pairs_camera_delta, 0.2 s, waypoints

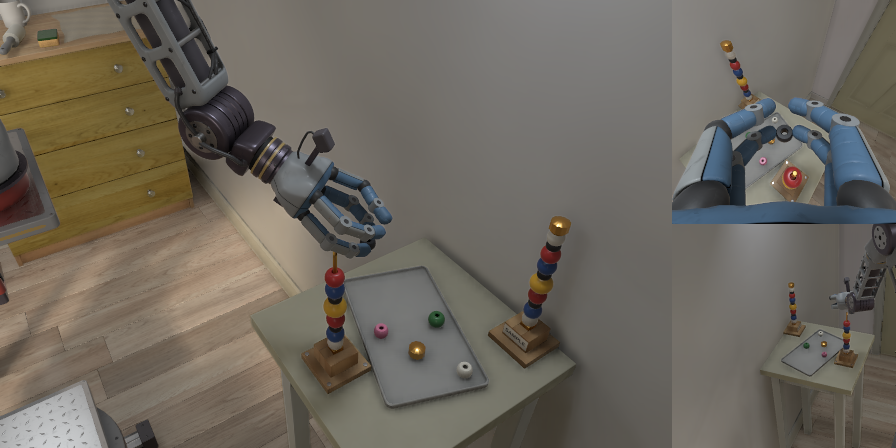R 48 10 735, 82 57 8, -34 58 -74, 13, tips 18 -16 145, 18 13 145, -18 17 146, -18 -17 146. Camera 761, 0 -78 -62

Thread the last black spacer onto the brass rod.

position x=-26 y=-3 z=-1 rotation rx=+0.2 ry=-2.5 rz=-2.8 grip=-1 thumb thumb_x=+0 thumb_y=+0 thumb_z=+0 index index_x=+0 index_y=+0 index_z=+0 middle middle_x=+0 middle_y=-3 middle_z=-1 ring ring_x=+0 ring_y=+4 ring_z=-1
